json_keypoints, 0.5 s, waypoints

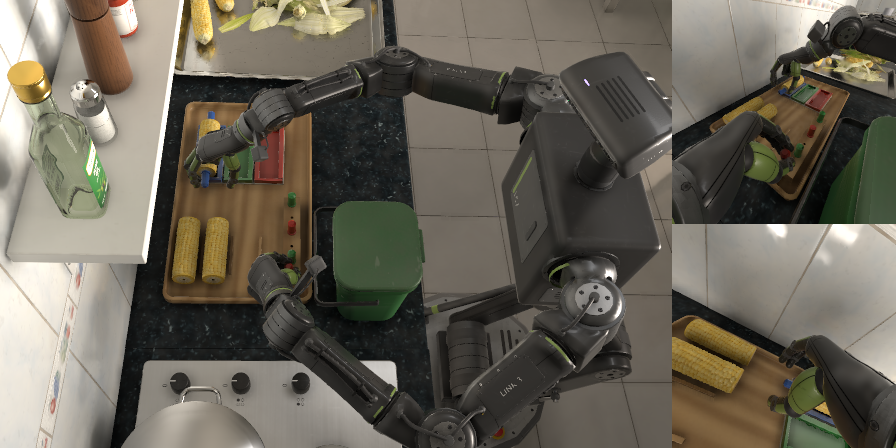R 703 -132 91, 11 19 -98, 99 0 11, 52, tips 15 13 125, 24 81 126, 6 80 125, -10 40 66, -21 39 59. L 537 76 117, -37 -53 -76, -81 58 -1, 8, tips 15 -34 124, 23 -55 125, 5 -59 125, -10 -40 59, -21 -40 53. Base. Camera 520 642 1227, -6 -51 -86, -100 -1 7
{"right": {"points": [690.2, -155.1, 208.2, 667.0, -131.8, 87.3, 738.8, -131.9, 95.1], "thumb": [14.8, 13.2, 124.6], "index": [23.7, 80.7, 125.5], "middle": [6.5, 80.2, 125.2], "ring": [-9.7, 40.1, 65.6], "little": [-21.3, 39.3, 59.0]}, "left": {"points": [581.0, 139.6, 207.9, 525.4, 83.6, 116.5, 547.9, 67.6, 116.8], "thumb": [15.4, -34.5, 123.9], "index": [23.1, -55.1, 125.3], "middle": [5.5, -59.0, 125.1], "ring": [-9.6, -40.1, 58.9], "little": [-21.0, -39.6, 53.0]}, "base": [0.0, 0.0, 0.000]}

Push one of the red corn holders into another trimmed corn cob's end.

{"right": {"points": [662.0, -47.9, 204.1, 645.0, -23.6, 82.3, 716.1, -22.1, 94.1], "thumb": [15.0, 13.2, 124.7], "index": [23.7, 80.6, 125.5], "middle": [6.0, 80.4, 125.1], "ring": [-9.8, 40.5, 65.0], "little": [-21.3, 39.4, 59.6]}, "left": {"points": [589.5, 201.0, 218.9, 533.4, 132.6, 137.3, 549.9, 121.3, 137.8], "thumb": [16.4, -50.5, 118.9], "index": [21.8, -47.1, 122.1], "middle": [5.5, -49.1, 121.1], "ring": [-10.6, -41.8, 56.7], "little": [-20.9, -40.4, 51.2]}}
